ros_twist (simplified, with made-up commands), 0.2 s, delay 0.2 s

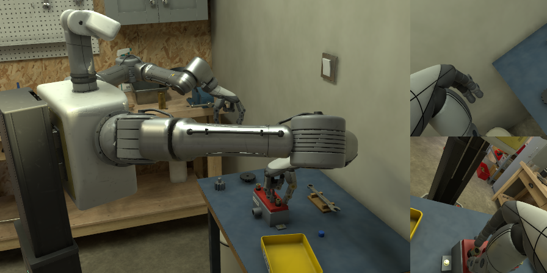R 484 -279 85, 0 -1 -100, -67 74 0, 9, tips 16 33 134, 16 68 135, 7 48 75, -11 44 67. L 605 126 182, 0 0 -100, -95 31 0, 67, tips 12 -9 134, 26 -92 136, 6 -93 136, -11 -44 71. Base. Camera -232 -1016 692, 50 78 -37, 83 -55 -4

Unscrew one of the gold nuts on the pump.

right_twist: {linear: {x: -0.003, y: -0.002, z: 0.002}, angular: {x: 0.00, y: 0.01, z: -0.35}}
right_gripper: {position: 0.000}
right_thumb: {thumb_x: 0.006, thumb_y: 0.021, thumb_z: 0.000}
right_index: {index_x: -0.001, index_y: 0.012, index_z: 0.001}
right_middle: {middle_x: 0.000, middle_y: 0.000, middle_z: 0.000}
right_ring: {ring_x: 0.000, ring_y: 0.000, ring_z: 0.000}
left_twist: {linear: {x: -0.002, y: -0.002, z: 0.001}, angular: {x: 0.00, y: 0.00, z: 0.00}}
left_gripper: {position: 0.067}
left_thumb: {thumb_x: 0.000, thumb_y: 0.000, thumb_z: 0.000}
left_index: {index_x: 0.000, index_y: 0.000, index_z: 0.000}
left_middle: {middle_x: 0.000, middle_y: 0.000, middle_z: 0.000}
left_ring: {ring_x: 0.000, ring_y: 0.000, ring_z: 0.000}
cmd_vel: {linear: {x: 0.000, y: 0.000}, angular: {z: 0.00}}
